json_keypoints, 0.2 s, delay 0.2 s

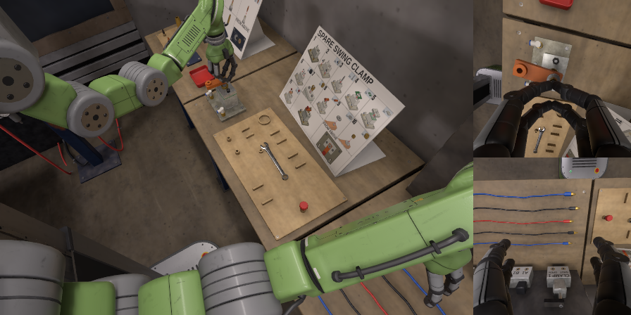R 560 -320 270, 0 0 -100, 0 100 0, 126, tips 18 -74 147, 18 74 147, -18 74 147, -18 -74 147. L 550 452 150, 0 0 -100, 98 18 0, 0, tips 18 7 144, 18 -7 145, -18 -4 145, -18 5 145. Base. Camera 299 -316 817, 15 53 -83, 88 -46 -14
{"right": {"points": [560.6, -320.1, 389.7, 560.4, -393.2, 269.7, 560.4, -247.1, 269.7], "thumb": [18.4, -73.8, 146.7], "index": [18.4, 73.7, 146.7], "middle": [-18.4, 73.7, 146.7], "ring": [-18.4, -73.7, 146.7]}, "left": {"points": [549.9, 451.8, 270.2, 560.2, 453.8, 150.2, 540.5, 450.3, 150.1], "thumb": [18.4, 6.8, 144.4], "index": [18.4, -6.5, 144.6], "middle": [-18.4, -4.5, 144.9], "ring": [-18.4, 5.2, 145.0]}, "base": [0.0, 0.0, 0.000]}

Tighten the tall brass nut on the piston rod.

{"right": {"points": [561.0, -319.8, 389.7, 560.7, -392.9, 269.7, 560.7, -246.8, 269.6]}, "left": {"points": [542.7, 452.5, 267.4, 552.0, 449.9, 147.4, 532.6, 455.1, 147.4], "thumb": [18.3, -11.3, 134.2], "index": [18.4, 21.1, 127.4], "middle": [-18.4, 23.0, 127.4], "ring": [-18.4, -23.3, 126.6]}, "base": [-0.1, 0.0, 0.000]}
